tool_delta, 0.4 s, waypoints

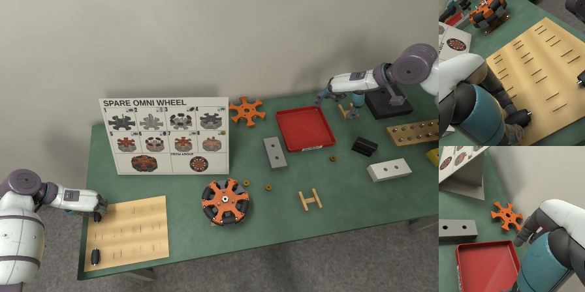R 357 695 549, -1 100 1, -87 -1 49, 56, tips 22 6 153, 21 110 154, 9 54 92. L -445 876 261, -1 100 0, -99 0 -16, 6, tips 22 -38 153, 24 -76 155, 9 -54 89. Base. Camera 1687, -3 86 51, 100 3 0

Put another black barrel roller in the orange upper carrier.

R500500500500500500499t500500500i500501500m500500500 L500498480500500500494t501489498i502510497m500500495 B500500500
